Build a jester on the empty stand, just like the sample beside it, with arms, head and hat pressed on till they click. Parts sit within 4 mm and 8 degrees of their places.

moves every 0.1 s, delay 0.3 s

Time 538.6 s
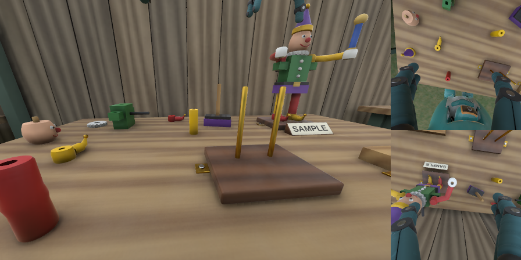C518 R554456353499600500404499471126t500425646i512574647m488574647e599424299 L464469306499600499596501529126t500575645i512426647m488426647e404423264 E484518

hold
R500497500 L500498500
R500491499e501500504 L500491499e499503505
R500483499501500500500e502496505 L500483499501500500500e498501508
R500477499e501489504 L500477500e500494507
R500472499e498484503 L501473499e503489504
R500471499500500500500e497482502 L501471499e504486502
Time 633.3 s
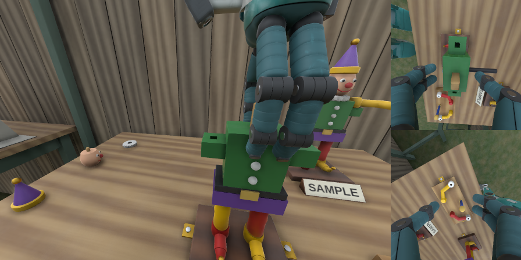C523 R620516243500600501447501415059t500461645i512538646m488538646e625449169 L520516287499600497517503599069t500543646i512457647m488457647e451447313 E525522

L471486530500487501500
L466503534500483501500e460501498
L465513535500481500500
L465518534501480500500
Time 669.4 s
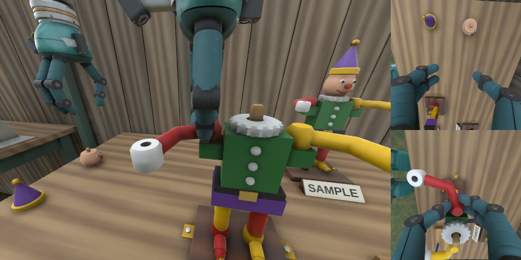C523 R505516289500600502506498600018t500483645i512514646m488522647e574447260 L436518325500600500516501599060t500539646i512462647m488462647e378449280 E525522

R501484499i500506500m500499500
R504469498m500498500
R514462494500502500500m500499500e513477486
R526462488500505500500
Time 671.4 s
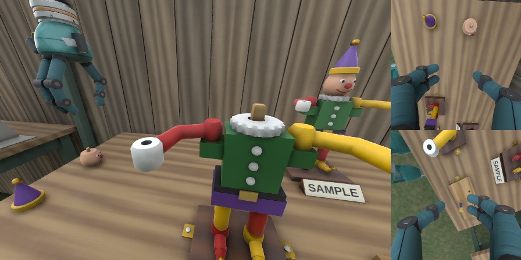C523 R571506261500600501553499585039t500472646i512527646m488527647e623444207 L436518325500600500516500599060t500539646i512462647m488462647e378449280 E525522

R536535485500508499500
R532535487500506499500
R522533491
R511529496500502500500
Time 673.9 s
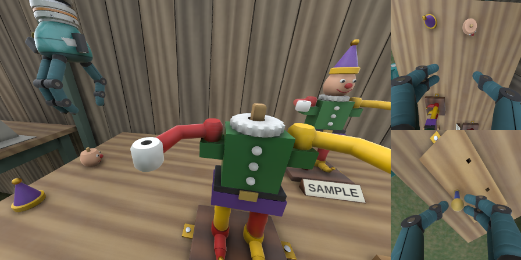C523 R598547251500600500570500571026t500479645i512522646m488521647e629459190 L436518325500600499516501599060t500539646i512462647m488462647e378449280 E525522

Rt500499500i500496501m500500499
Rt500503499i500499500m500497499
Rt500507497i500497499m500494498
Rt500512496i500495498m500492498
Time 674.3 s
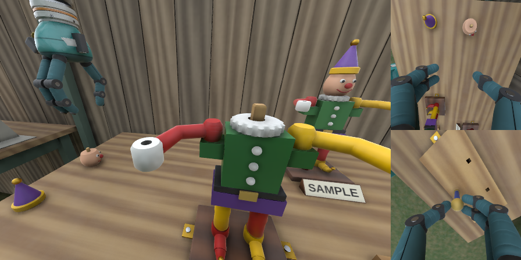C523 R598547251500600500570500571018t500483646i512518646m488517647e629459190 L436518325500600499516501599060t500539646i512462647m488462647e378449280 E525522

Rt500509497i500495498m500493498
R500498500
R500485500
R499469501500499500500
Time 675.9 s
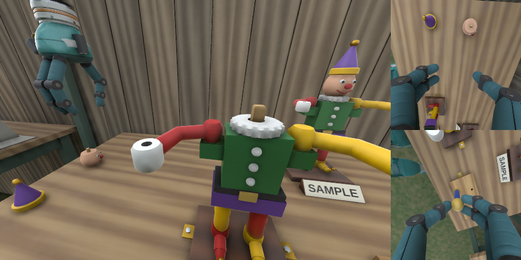C523 R570508258500600500545499589015t500485645i512517646m488516647e623445206 L436518325500600499516501599060t500539646i512462647m488462647e378449280 E525522

R463467510500489500500e477481528
R467473509500492501500e478484524
R476490506500495501500
R486506504
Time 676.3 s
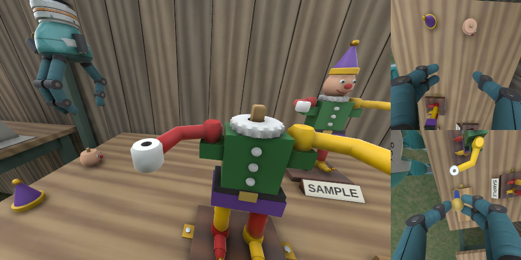C523 R554492262500600500527500596016t500484645i512518646m488516647e614436220 L436518325500600500516500599060t500539646i512462647m488462647e378449280 E525522

R495509502
hold
hold
hold
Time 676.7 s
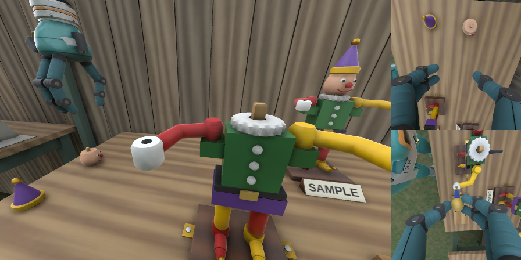C523 R543486265500600500518500598016t500484645i512517646m488516647e608432228 L436518325500600499516501599060t500539646i512462647m488462647e378449280 E525522

R499505499500500497500
R498509499501500495500
R498509499
R499506499
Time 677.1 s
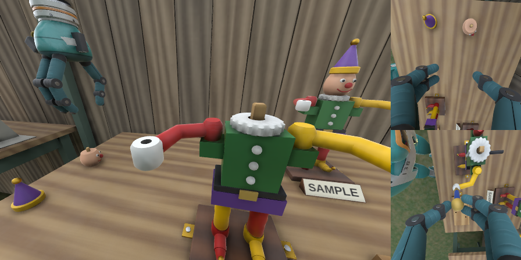C523 R542487265499600500518500598016t500484645i512517646m488516647e607432228 L436518325500600500516501599060t500539646i512462647m488462647e378449280 E525522

R500506500
R500507500
R500509500
R500510500
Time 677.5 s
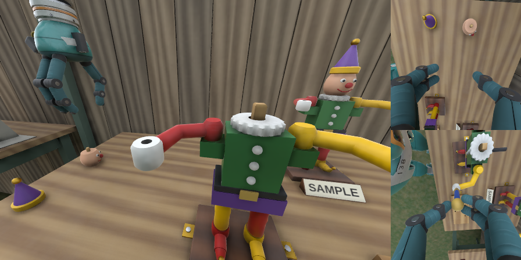C523 R542490265504600501518499598016t500484645i512517646m488516647e606432230 L436518325500600499516501599060t500539646i512462647m488462647e378449280 E525522

R500509500
R500508500
hold
hold
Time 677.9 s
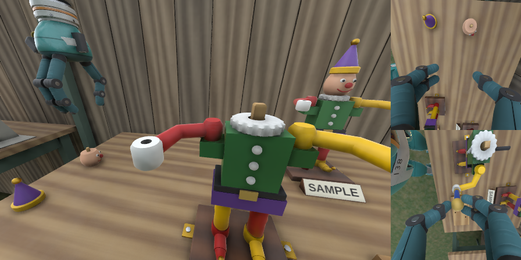C523 R542494265504600501519499598016t500484645i512517646m488516647e606434231 L436518325500600499516501599060t500539646i512462647m488462647e378449280 E525522

R500500500
hold
Rt500506498i500496499m500495498 L498501501t500504500i500496500m500496500
Rt500502500i500499500m500498500 L491509506t500505500i500495500m500495500
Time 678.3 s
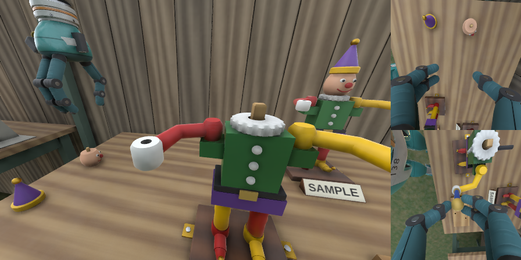C523 R542496265504600501519499598016t500484645i512517646m488516647e607435232 L436518325500600500516501599060t500539646i512462647m488462647e378449280 E525522

Rt500499500i500501500m500501500 L483518513500499500500m500495500
Rt500498500i500502500m500502500 L476526518500496500500
Rt500497500i500503500m500503500 L472530520500493500500
Rt500496500i500504500m500504500 L471532521500492500500t500501500
Rt500487500i500512500m500512500 L471532521501493500500
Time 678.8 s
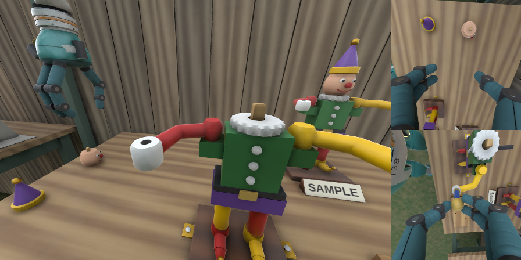C523 R542496265504600501519499598017t500483646i512518646m488517647e607435232 L433522328500600499516501599068t500543646i512458647m488458647e378450280 E525522

Rt500480499i500520500m500519499 L472533520501493500500
R500498500i500515500 L475532518500493500500e505506509
R502486499t500490500 L484530511e506504509
R507476497500501500500m500504500 L493525506501498500500
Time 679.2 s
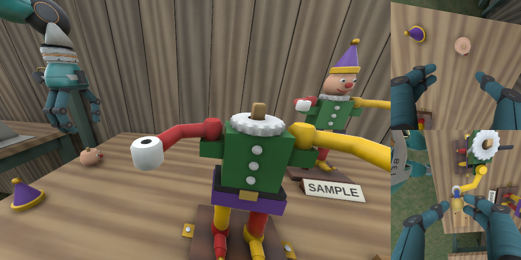C523 R542496265504600501519499598028t500478646i512523646m488522647e607435232 L420535336500600499505501600070t500544646i512457647m488457647e378452281 E525522

R522486493499505500500t500499500 L498516501
R537501489500510500500 L500505500
R545512486500516501500e527510459
R547515485500520501500e524510456
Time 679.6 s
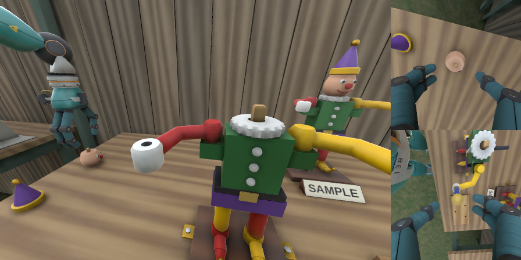C523 R543491264504600501519499598060t500461646i512538646m488538646e607433229 L413549342500600499499501600070t500544646i512457647m488457647e380455285 E525522

R545516486500521500500e522512456
R545517486500521500500e518514457
R545516486500521500500e514513457
R546517486500522500500e511512457
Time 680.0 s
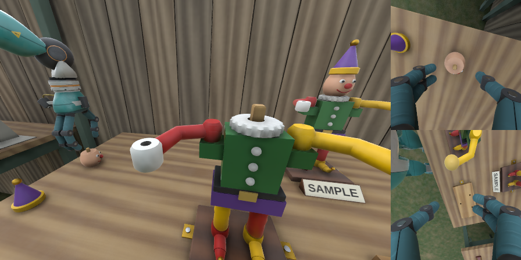C523 R561494259503600500540499592060t500461645i512538646m488538647e618437213 L413550342500600499498501600070t500544646i512457647m488457647e380456285 E525522

R546516486501522500500e507510457
R545517486500521500500e504509460
R545516487500521500500
R546516487501521500500
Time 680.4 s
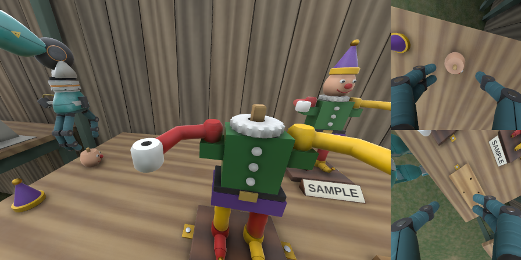C523 R581502253502600499567499574060t500461645i512538646m488538647e624442194 L413550342500600499498501600070t500544646i512457647m488457647e380456285 E525522

R545516486501520500500
R543516487501517500500
R539515488500512500500
R532512490500506500500
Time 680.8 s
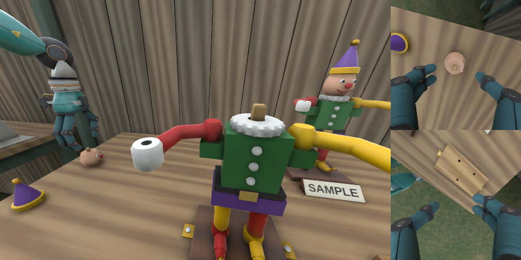C523 R600509247501600500587500550060t500461645i512538646m488538647e626446178 L413550342500600499498501600070t500544646i512457647m488457647e380456285 E525522

R518507495
R506503499
hold
hold
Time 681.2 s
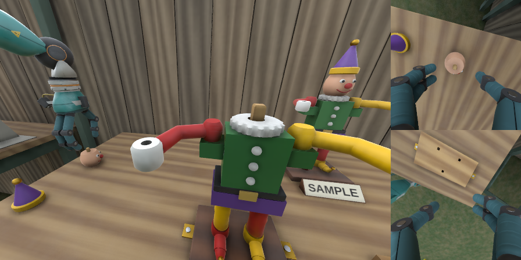C523 R617515242500600500595500532060t500461645i512538646m488538647e625448169 L413550342500600499498501600070t500544646i512457647m488457647e380456285 E525522

L499510499
L499520498
L499526498
L499526500
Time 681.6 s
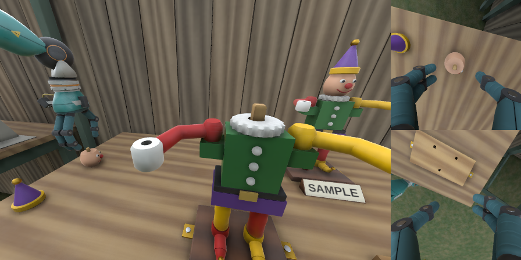C523 R619516242500600500595500532060t500461645i512538646m488538647e625449168 L413550342500600499498501600070t500544646i512457647m488457647e380456285 E525522

L499524500
L499519500
L500510500
hold
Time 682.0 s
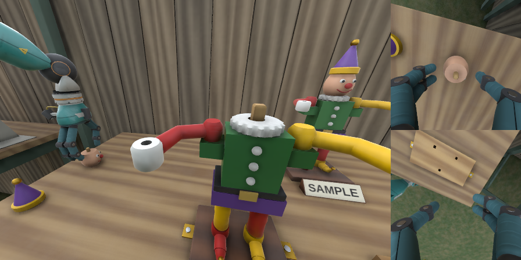C523 R619516242500600500595500533060t500461645i512538646m488538647e625449168 L412559341500600499498501600070t500545646i512457647m488457647e381459288 E525522

hold
Lt500496500i500504500m500504500
Lt500495500i500505500m500505500
L500500500t500495500i500505500m500505500
Lt500495500i500505500m500505500
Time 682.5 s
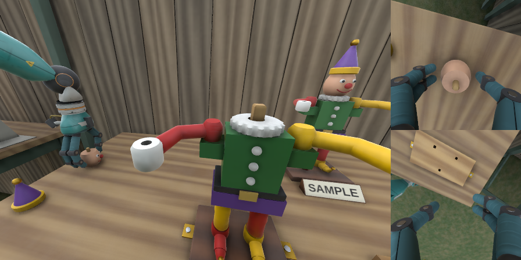C523 R619516242500600500595500533060t500461645i512538646m488538647e625449168 L412565341500600499498501600070t500544646i512457647m488457647e382461290 E525522

Lt500495500i500505500m500505500
Lt500495500i500505500m500505500
Lt500495500i500505500m500505500
Lt500495500i500505500m500505500
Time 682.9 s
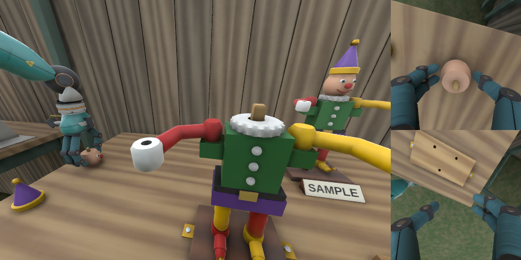C523 R619516242500600500595500533060t500461645i512538646m488538647e625449168 L412565341500600499498501600059t500539646i512463647m488462647e382461290 E525522

Lt500495500i500505500m500505500
Lt500500499i500505500m500501500
Lt500494499i500504499m500505499
Lt500480495i500513497m500515497
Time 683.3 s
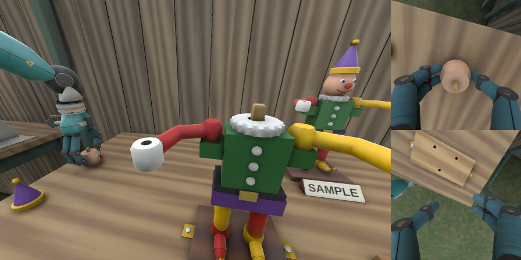C523 R619516242500600500595500533060t500461645i512538646m488538647e625449168 L412565341500600499498501600048t500533646i512469647m488467647e382461290 E525522

Lt500467488i500522493m500524493
Lt500465486i500526492m500527492
L500497500t500465486i500527491m500529491
L501484499500501500500t500466486
L503469499500502500500
L508458496500505500500
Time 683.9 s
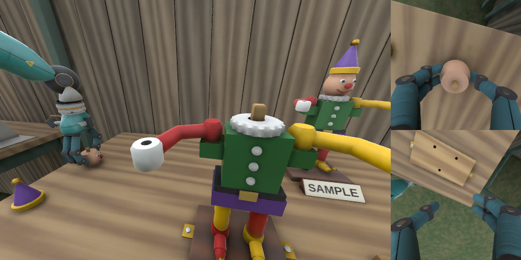C523 R619516242500600500595500533060t500461645i512538646m488538647e625449168 L412565341500600499498501600044t500531645i512470646m488468647e382461290 E525522

L515454492500510500500
L524456487500516500500
L531462483500522500500
L537469480499525500500
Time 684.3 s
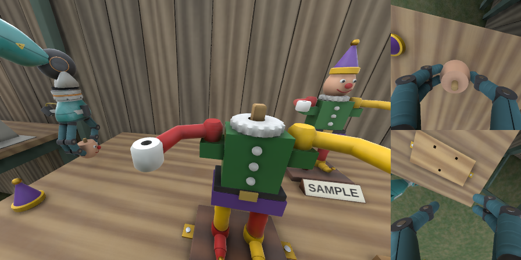C523 R619516242500600500595500533060t500461645i512538646m488538647e625449168 L414553340500600500502500600044t500531645i512470646m488468647e380457286 E525522

L541475478499526501500
L543478477500526500500
L544479477500526500500e512495511
L544480477499526500500
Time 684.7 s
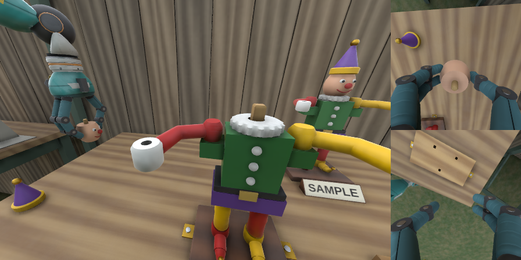C523 R619516242500600500595500533060t500461645i512538646m488538647e625449168 L427536334500600500531500595044t500531645i512470646m488468647e379453282 E525522

L544480477499527500500
R500500500 L544480477499527500500
L544480477500526499500
L544480477500526499500
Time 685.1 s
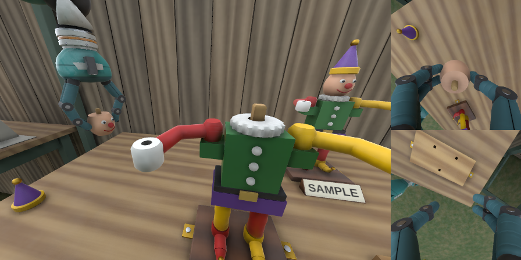C523 R619516242500600500595500533060t500461645i512538646m488538647e625449168 L445527324499600500565501576044t500531645i512470646m488468647e383451288 E525522

L543479477499526500500e532491521
L544479477499526500500e536490521
L544479477500526500500e539491520
L544481476500526500500e541493519
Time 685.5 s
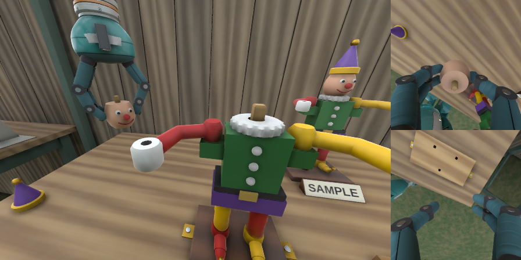C523 R618516242500600500595500533060t500461645i512538646m488538647e625449168 L465518315499600500590500544044t500531645i512470646m488468647e393450296 E525522

L544479477499526499500e543490515
L543480477499526500500e545491513
L543480477500526500500e547490510
L544479477500525500500e548491507
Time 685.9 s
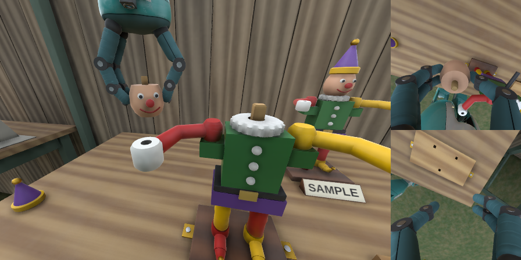C523 R618516242500600500595500533060t500461645i512538646m488538647e625449168 L484509305499600500600501506044t500531645i512470646m488468647e410446305 E525522

L544480477500522499500e548491503
L542481478500517499500e546490499
L537486480500511500500e542492497
L526500486500506500500e529498498
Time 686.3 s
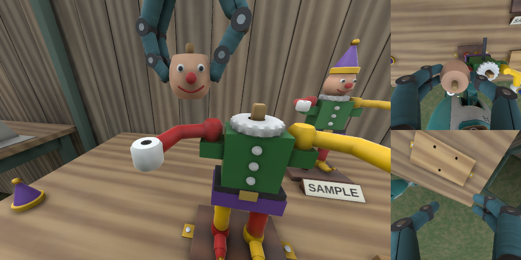C523 R618516242500600500595500533060t500461645i512538646m488538647e625449168 L503501295498600500595501468044t500531645i512470646m488468647e430441310 E525522

L514512493
L505512498
hold
hold
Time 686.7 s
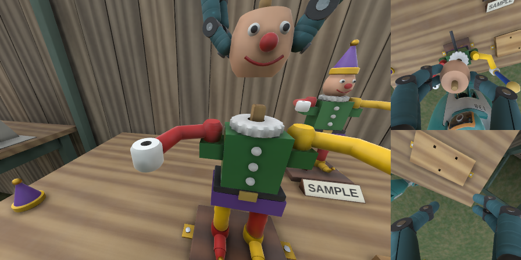C523 R618516242500600500595500533060t500461645i512538646m488538647e624449168 L518496287498600500587502451044t500531645i512470646m488468647e448439310 E525522

hold
L501504501
L501507501499501501500
L501507501
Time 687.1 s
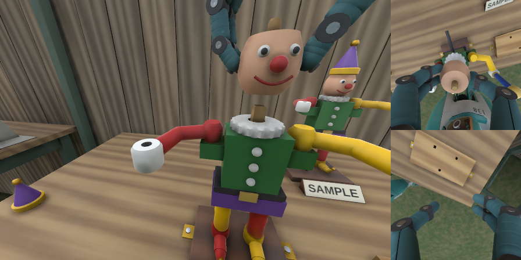C523 R618516242500600500595500533060t500461645i512538646m488538647e625449168 L520499287499600500587501451044t500531645i512470646m488468647e449440310 E525522

L500505500
L500505500
L500506500
L500509500
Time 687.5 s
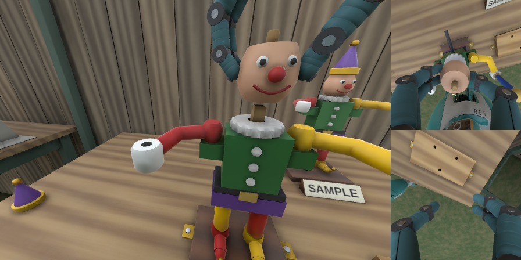C523 R618516242500600500595500533060t500461645i512538646m488538647e624449168 L520501287498600499587501450044t500531645i512470646m488468647e450441310 E525522

L500512500
L500512500
L500512500
L500513500
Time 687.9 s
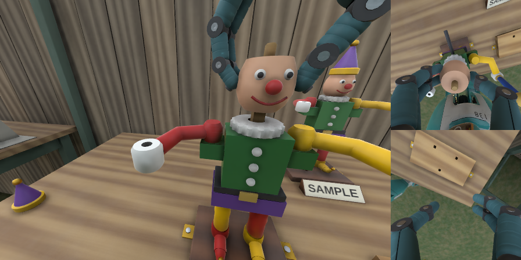C523 R618516242500600500595500533060t500461645i512538646m488538647e624449168 L520504287498600499587501450044t500530645i512470646m488468647e450443311 E525522

L500513500
L500511500
hold
hold
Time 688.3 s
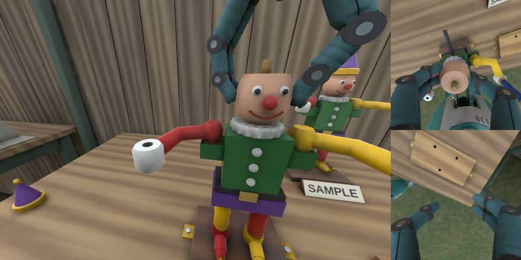C523 R618516242500600500595500533060t500461645i512538646m488538647e625449168 L520507287498600499587501450044t500530645i512470646m488468646e451445312 E525522

L500506500500500500500
L500502500
L500499500
L500496500
hold
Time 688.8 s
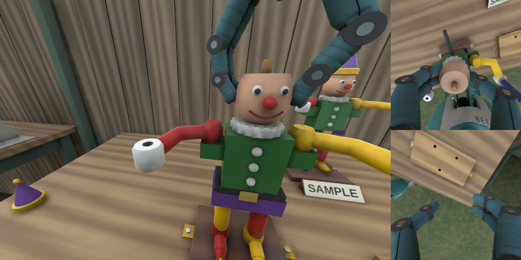C523 R618516242500600500595500533060t500461645i512538646m488538647e625449168 L520507287498600500587501450044t500530644i512470646m488467646e451444312 E525522

hold
hold
hold
L501500500t500474491i500521494m500522494
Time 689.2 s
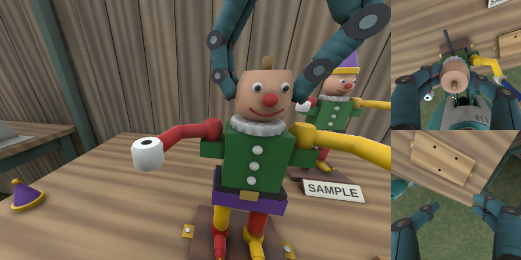C523 R618516242500600500595500533060t500461645i512538646m488538647e624449168 L520506287498600500586502450044t500530645i512470646m488468647e451444311 E525522

L501501500t500491498i500507499m500508499
L500501500t500501500i500499500m500499500
Lt500502500i500498500m500498500
Lt500502500i500497500m500497500
Lt500503500i500496500m500496500
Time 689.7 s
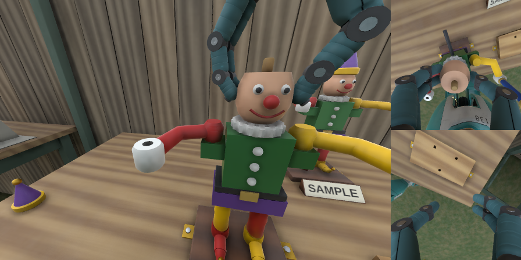C523 R618516242500600500595500533060t500461645i512538646m488538647e624449168 L520507287498600500587501450046t500531645i512469647m488467647e451444311 E525522

Lt500509500i500492500m500492500
L500498500m500495500
L499484500
L497469501
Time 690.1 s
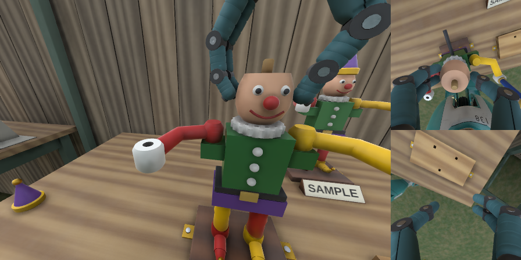C523 R618516242500600500595500533060t500461645i512538646m488538647e624449168 L520507287498600500587501450053t500534645i512466647m488463647e451444311 E525522

L487461502500498500500
L475462504500496500500e473480493
L461477507500493500500e459487495
L452496509500491500500e450498496
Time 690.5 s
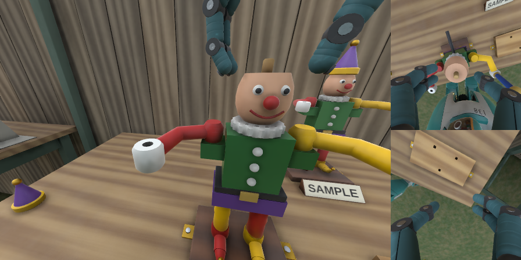C523 R618516242500600500595500533060t500461645i512538646m488538647e624449168 L519498287498600500587501450065t500542645i512460647m488460647e449441310 E525522

L448510509499489501500e446506496
L448514509500489500500
L449519509500489501500
L450516509500489500500
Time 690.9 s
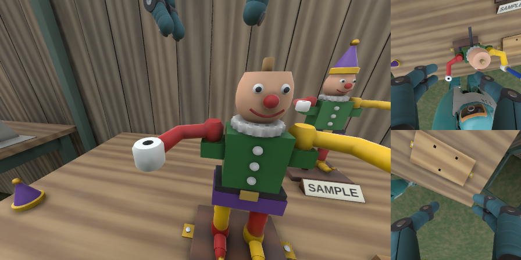C523 R618516242500600500595500533060t500461645i512538646m488538647e625449168 L501490290499600500592501460065t500542645i512460647m488460647e433436308 E525522

L450518508500488500500
L449518508500488501500
L449518509500489501500
L449517509500489500500
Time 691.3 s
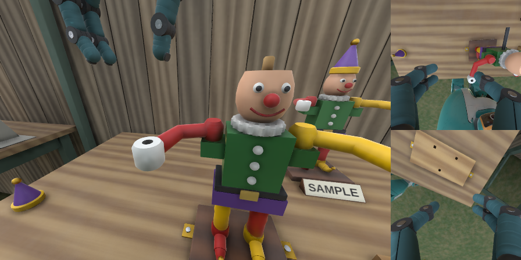C523 R618515242500600500595500533060t500461645i512538646m488538647e624449168 L479497293499600499597500477065t500542645i512460647m488460647e408440303 E525522

L449517509500488500500
L449518509500488500500
L450518508500489501500
L450517509500489501500
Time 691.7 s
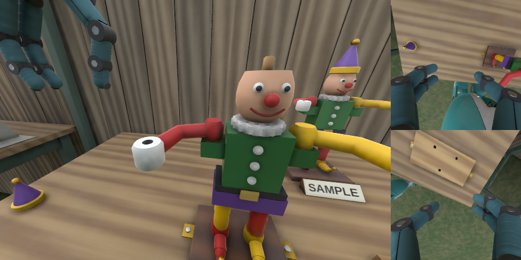C523 R618515242500600500595500533060t500461645i512538646m488538647e625449168 L457505297500600499600500494065t500542645i512460647m488460647e386445288 E525522

L450517509500489500500e479502454
L449518509500488500500e483502456
L450519509501488500500e488501462
L452522509501489501500
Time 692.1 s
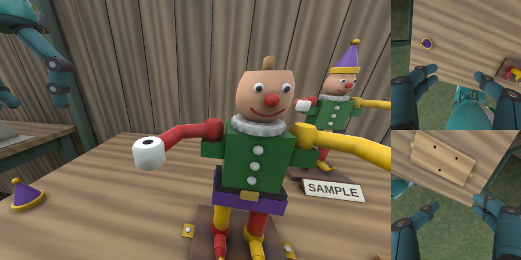C523 R618515242500600500595500533060t500461645i512538646m488538647e625449168 L435513300500600498599501511065t500542645i512460647m488460647e372447267 E525522

L457529508500489501500
L464538506500490500500
L474544505501492500500
L484546503501494501500
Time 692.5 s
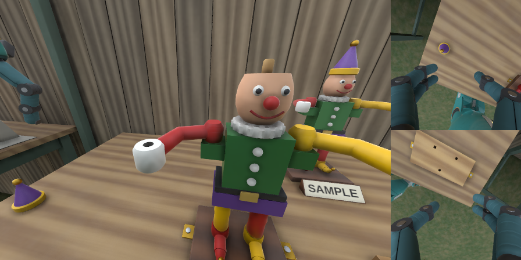C523 R618516242500600500595500533060t500461645i512538646m488538647e624449168 L414522303500600499596500528065t500542645i512460647m488460647e366448250 E525522

L492541501e503504517
L497532501500499500500e502506515
L500518501
L501506500
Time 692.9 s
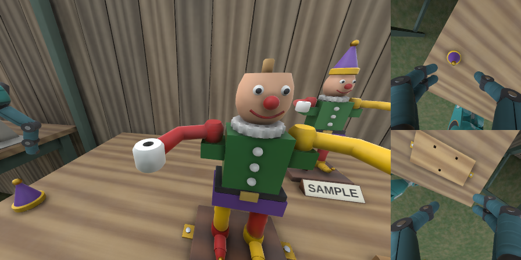C523 R618516242500600500595500533060t500461645i512538646m488538647e625449168 L404541305500600499592501538065t500542645i512460647m488459647e367446251 E525522

hold
hold
L500509498
L499519497
